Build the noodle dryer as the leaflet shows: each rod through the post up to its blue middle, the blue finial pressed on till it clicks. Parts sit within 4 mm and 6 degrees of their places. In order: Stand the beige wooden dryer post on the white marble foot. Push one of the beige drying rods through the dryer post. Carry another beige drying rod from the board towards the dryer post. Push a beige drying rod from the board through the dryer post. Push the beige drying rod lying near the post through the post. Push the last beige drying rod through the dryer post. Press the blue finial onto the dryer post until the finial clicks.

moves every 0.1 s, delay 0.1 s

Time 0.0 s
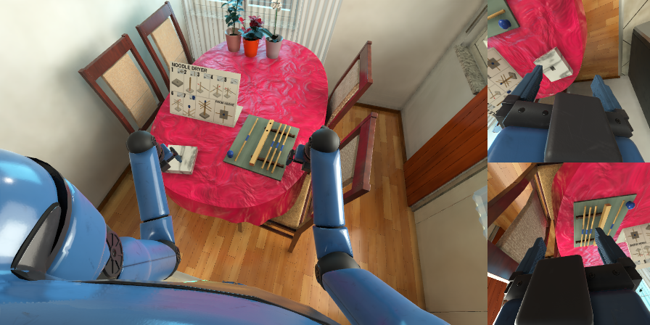C556 R552671360499595531404491526094e553643267 L426681364501597526426518435094e446651276 E517556

hold
B501501504
B505503514
B510507527
B514511540
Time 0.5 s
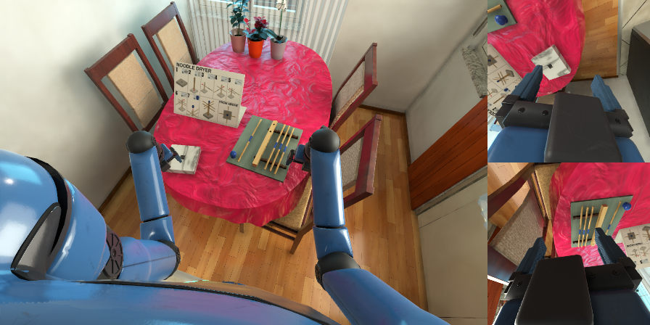C555 R551671361499595531404490526094e552643269 L426680365501596526426518435094e445651278 E517556

B518514551
B521516560
B523518567
B525519571
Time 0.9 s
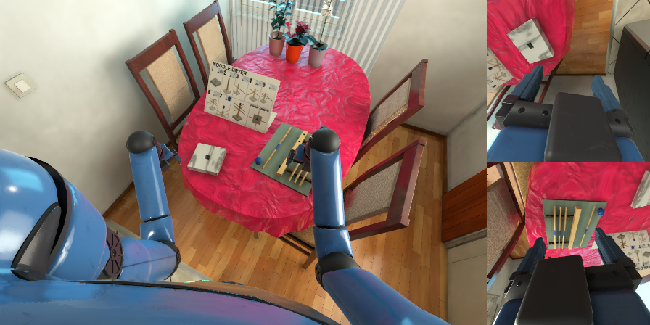C556 R552671360499595531404491526094e553643267 L426681364501597526426518435094e446651276 E517556

B525520573
B524519571
B523518568
B521516561
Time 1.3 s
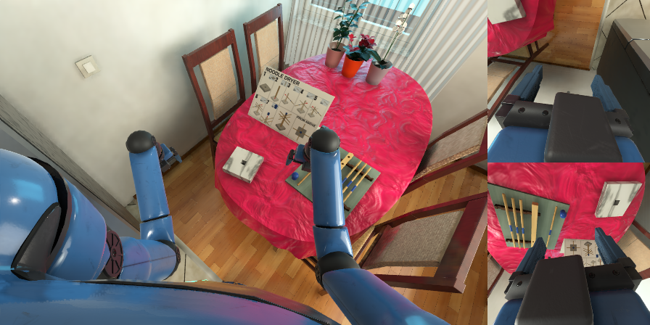C556 R552671360499595531404491526094e553643267 L427681364501597526426518435094e446651276 E517556

B518514552
B514511541
B510507529
B505504515
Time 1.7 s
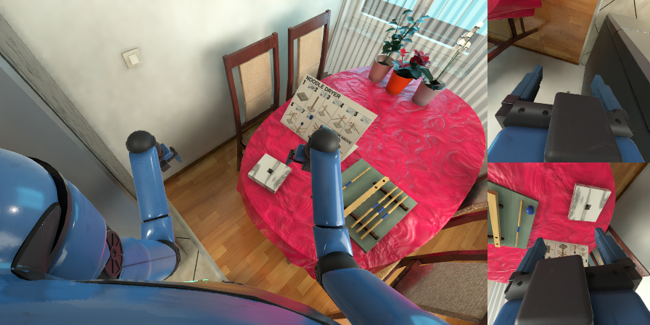C556 R552671360500595531404491526094e554643266 L427681364501597526426518435094e447651275 E517556

hold
hold
hold
hold
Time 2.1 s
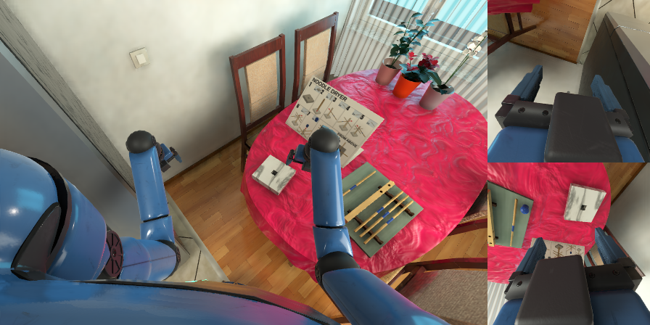C556 R552671361499595531404491526094e553643268 L426681364501597526426518435094e445651277 E517556

hold
R499500501
hold
hold
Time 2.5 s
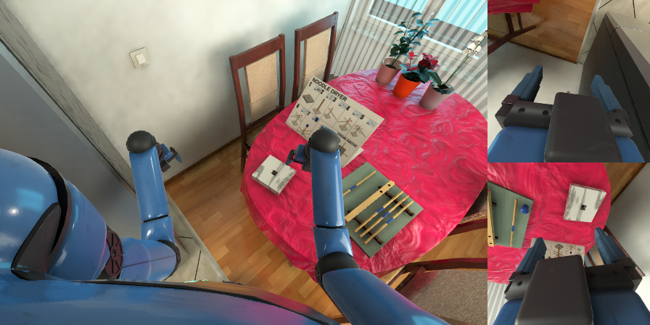C556 R552671360499595531404491526094e554643267 L427681364501597526426518435094e446651276 E517556

hold
E498499
E481494
E452484
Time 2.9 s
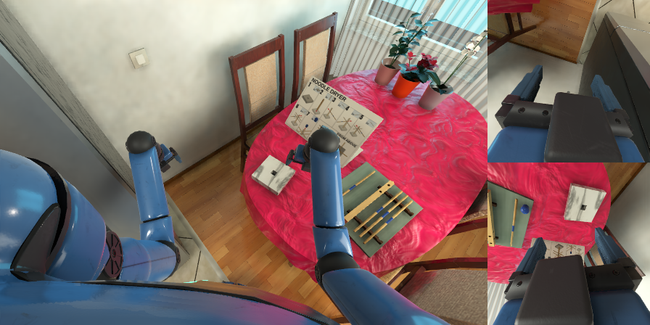C555 R549671361499595531403491525094e552643268 L424681363500597526427518434094e445651275 E516555

E421473
E402466
E402466
E423473
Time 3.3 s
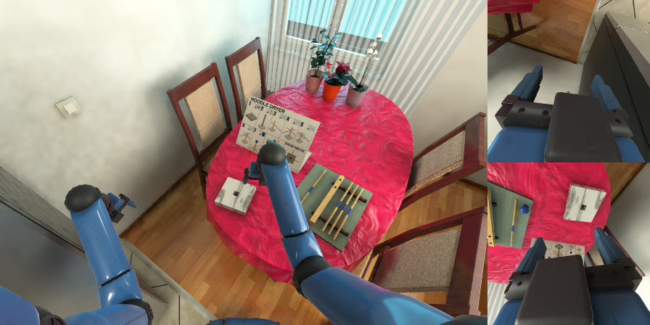C548 R497674369488595528401491487094e534646283 L380684324491597524457518412094e432654250 E495548

hold
hold
hold
hold
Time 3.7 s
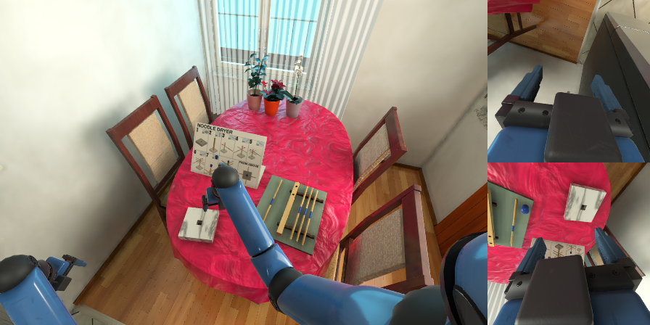C545 R475675366483595526404491472094e525647288 L366685304487597523471518406094e429655239 E486545

hold
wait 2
R511500507500503500460 L503498506503497496468
R524500516500506499460 L506496513506494492500
R537499524500509498460 L510494520510491487500
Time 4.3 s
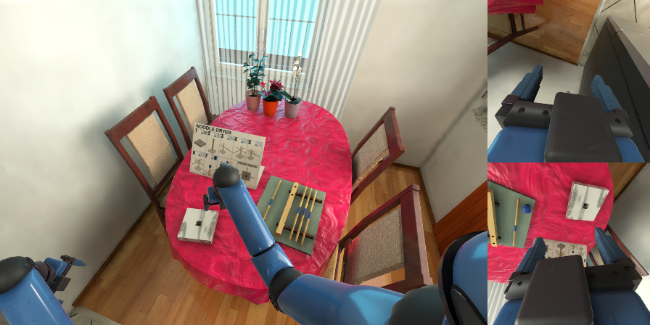C545 R480675370485595527403491476093e527647289 L368684306492596527477524406091e428655240 E486545

R547498530499511498460 L513491525513488483500
R553497534500512498471 L513488528513486480500
R556497535500513498500 L514488529514486478500
R556498534500514498500 L514487529514486479500
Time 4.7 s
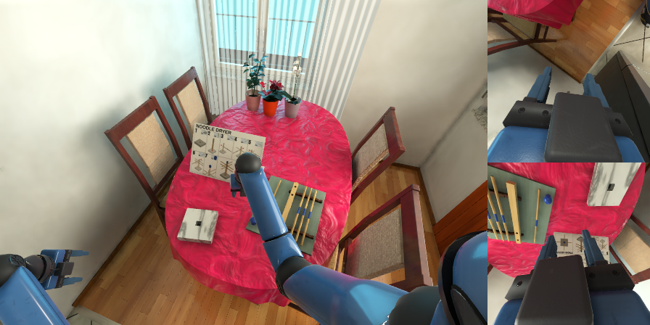C545 R503674384493596528400494495049e532644296 L373680318512588546506545411062e424654242 E486545

R556498533500514498500 L513486528514486479500
R556497532500513497500 L513485528514486478500
R557497531501513497500 L512484528514486478500
R558497531501514498500 L511483529514486478500
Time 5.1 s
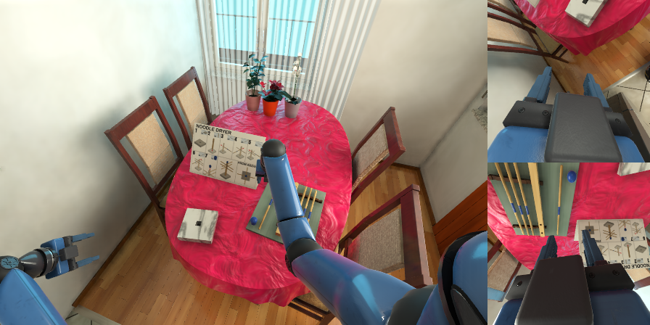C545 R528674399502596529401497516049e539639306 L379673331526570567541554427062e423653243 E486545

R557498531501514498500 L511483528513486477500
R554503530501513498500 L510483527513487477500
R548509527501512498500 L509483526513487477500
R536511520501510498500 L509482526513486477500
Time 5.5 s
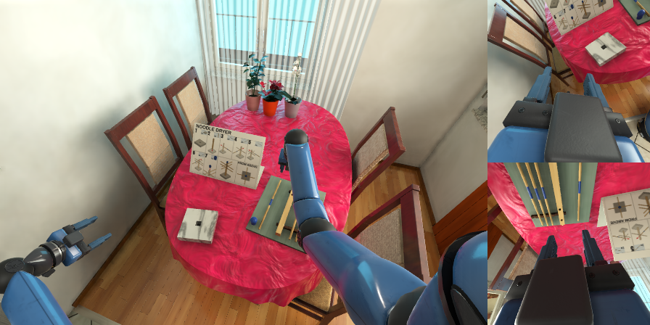C545 R552675412510596528406499535049e547630316 L383666344531544584573546449062e424654242 E486545

R523510512501507499500 L508482525513486477500
R510505506 L507481525513487477500
R502501501 L506481524512487478500
L505482522511488479500
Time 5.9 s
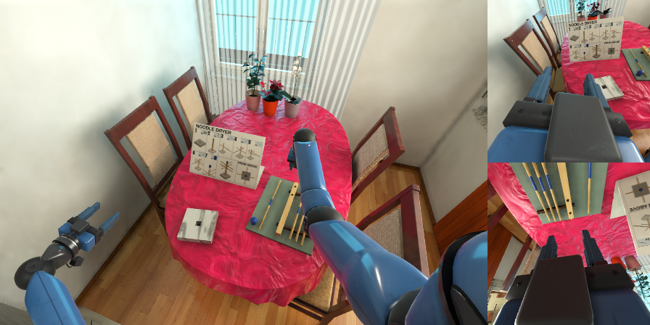C545 R558678415512595528409500541049e549627319 L387657355523517596594523473062e428655241 E486545

L505483520511489480500
L504487516508491484500
L502492510505494489500
L501496504
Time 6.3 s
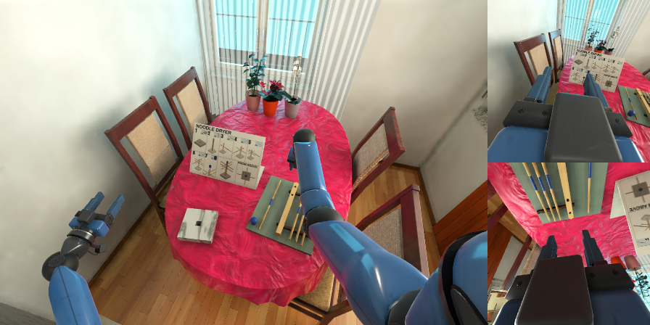C545 R558678415512595528409500541049e549628319 L388652363512501599599501488062e430655241 E486545

L500499500501499499500
hold
hold
L501500500
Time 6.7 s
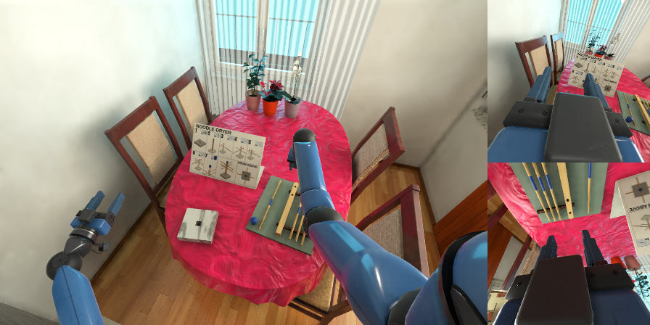C545 R558678415512595528409500541049e549628319 L388652363511500599599500489062e431655241 E486545

R500503500 L501502500
R500507500e500508499 L500507500e499507501
R500512500e500515499 L500512500e499514501
R500517500e500519500 L500516500e500519501
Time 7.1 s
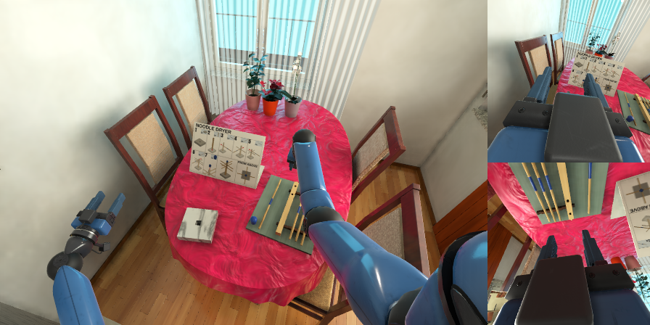C545 R558678415512595528409500541049e549627319 L388652363512500599599500488062e431654241 E486545

R500520500e500521500 L500520500e500520500
R500524500e500522499 L500525500e500521500
R500525500e500522499 L500526500e500521500
R501524500e500522499 L500523500e500521500
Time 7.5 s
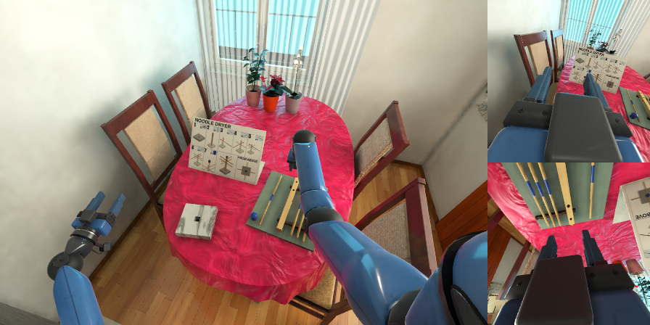C545 R558680415512595528409500541049e549626319 L388653363512500599599500488062e431654241 E486545

R501521500e500522499 L500521500e500521500
R500519500e500521499 L500520500e500521500
R500520500e499521499 L500520499e500520500
R500521500e500521499 L500521499e500520500
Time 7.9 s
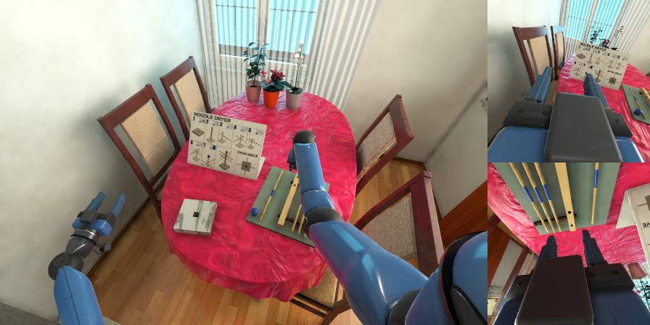C545 R558680415512595528409500541049e549628319 L388653363512500599599500488062e431655241 E486545

R500521500e500521499 L500521500e500520500
R500519500e500521499 L500519500e500520500
R500519500e500521499 L500519500e500520500
R500520500e500521499 L500520500e500520500
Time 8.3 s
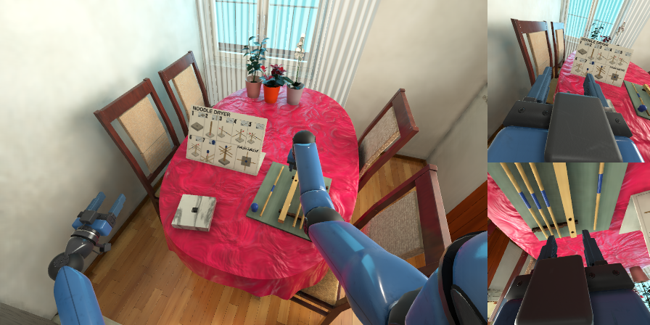C545 R558680415512595528409500541049e549628319 L388653363512500599599500488062e431655241 E486545

R500520500e500521499 L500520500e500520500
R500519500e500521499 L500519499e500520500
R500520500e500521499 L500520499e500520500
R500520500e500521499 L500521500e500520500
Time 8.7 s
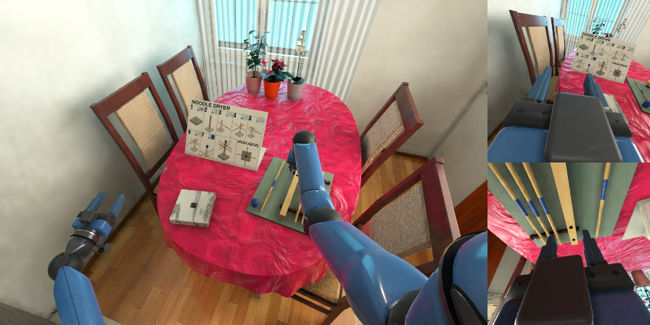C545 R558680415512595528409500541049e549628319 L388653363512500599599500488062e431655241 E486545

R500519500e500521499 L500520500e500520500
R500519500e500521499 L500519500e500520500
R500520500e500521499 L500519500e500520500
R500517500e500521499 L500517500e500520500
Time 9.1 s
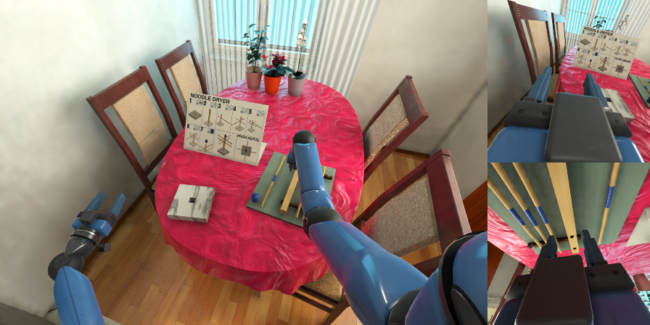C545 R558680415512595528409500541049e549628319 L388653363512500599599500488062e431655241 E486545

R500513500e500519500 L500513500e500519500
R500507500e500512500 L500508499e500512500
hold
R500500499
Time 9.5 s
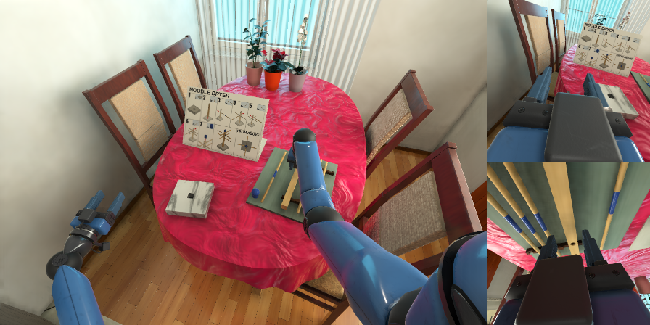C545 R558678415512595528409500541049e549628319 L388651363512500599599500488062e431655241 E486545

L501500500
hold
L500500500
R500502501
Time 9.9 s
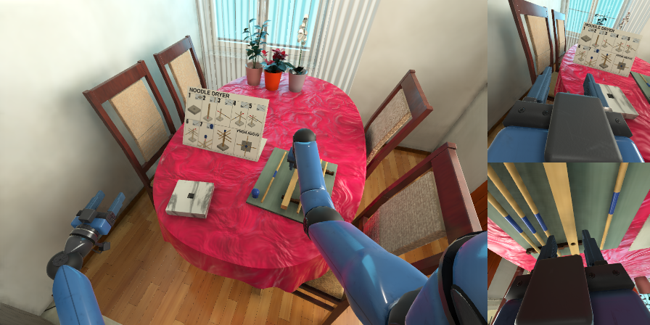C545 R558678415512595528409500541049e549628319 L388651363512500599599500488062e431655241 E486545

R500509503
R500516506501501500500
R501519507
R502519506
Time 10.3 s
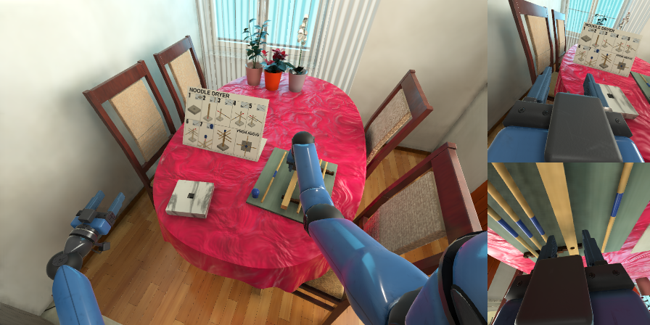C545 R558684418513595528409500542049e549625321 L388651363512500599599500488062e431655241 E486545

R503518505
R502515504
R501508502
hold
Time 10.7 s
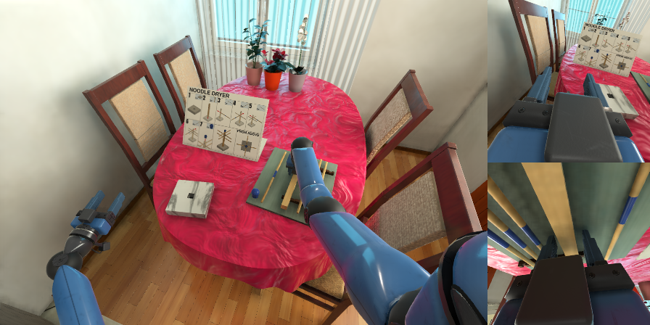C545 R559690420513595528409500542049e550622324 L388651363512500599599500488062e431655241 E486545

hold
R500500500500500500460
R500500500500500500460
R500500500500500500460
hold
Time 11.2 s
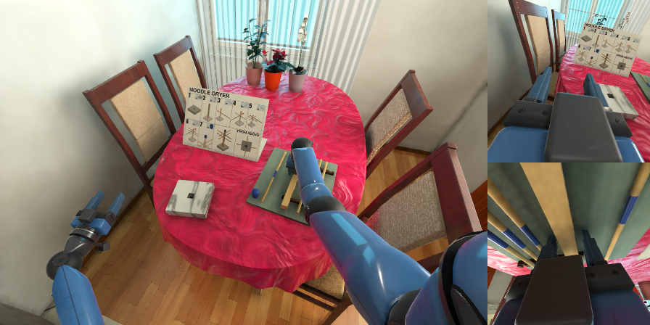C545 R559690420513595528409500542047e550622324 L388651363512500599599500488062e431655241 E486545

R500499500500500500461
hold
hold
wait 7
R499486499
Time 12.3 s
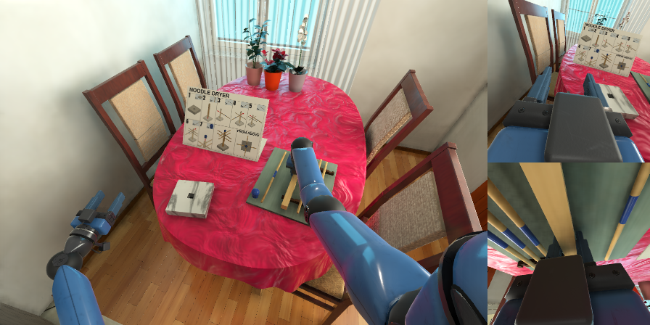C545 R559691420513595528409500542028e550622324 L388651363512500599599500488062e431655241 E486545

R498473499
R492464501503500498500
R483458502506500496500
R470458501511501494500
